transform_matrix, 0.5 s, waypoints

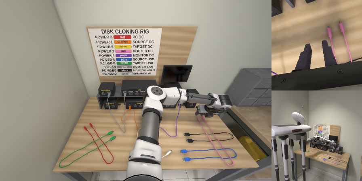R 781 -352 109, 41 3 -91, 9 -100 1, 25. Base. Camera 255 14 673, 78 13 -61, 16 -99 0
matrix: 0.909 0.088 0.407 0.781 0.084 -0.996 0.029 -0.352 0.408 0.008 -0.913 0.109; gripper: 0.025
base: 0.000 0.000 0.000

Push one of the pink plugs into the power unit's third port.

matrix: 0.909 0.078 0.410 0.800 0.077 -0.997 0.019 -0.389 0.410 0.015 -0.912 0.058
